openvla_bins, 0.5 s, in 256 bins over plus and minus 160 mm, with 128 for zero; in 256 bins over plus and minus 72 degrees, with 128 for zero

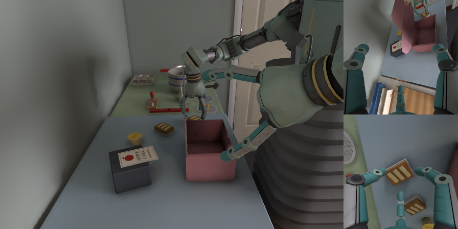R 108 -9 1012, 12 87 48, -51 47 -72, 72, tips 0 -44 146, 38 22 147, -38 22 147. L 115 -5 419, -44 22 87, 87 -12 48, 142, tips 0 82 147, 71 -41 147, -71 -41 147. Base. Camera 509, -5 -90 -44

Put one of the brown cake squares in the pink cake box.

129 151 140 128 128 128 130 128 128 128 128 128 128 128 128 128 128 128 128 128 128 128 255 128 128 128 128 128 128 128 128 128 128 128 128
